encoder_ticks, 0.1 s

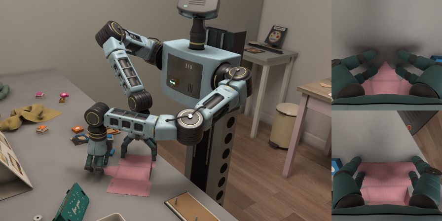R joints 117 -2 -126 103 -65 53 133, 359 35 14, -1 -2 -100, -68 73 0, 101, tips 19 -59 131, 19 59 131, -19 59 131, -19 -59 131. L joints 69 9 -75 69 -113 92 -81, 523 12 -2, 1 -1 -100, -73 -68 0, 34, tips 19 25 110, 19 -25 110, -19 -25 110, -19 25 110. Torso joints 617. Base. Camera 1001 858 685, -62 -66 -42, -75 66 5
3378,2030,615,3217,1311,2647,3567,101,19,-59,131,19,59,131,-19,59,131,-19,-59,131,2838,2155,1192,2835,760,3093,1130,34,19,25,110,19,-25,110,-19,-25,110,-19,25,110,617,0,0,2048

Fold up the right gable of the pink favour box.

3364,2028,612,3205,1317,2651,3556,102,19,-59,131,19,59,131,-19,56,132,-19,-53,133,2832,2155,1188,2831,755,3081,1127,34,19,26,110,19,-25,110,-19,-25,110,-19,25,110,616,0,0,2048
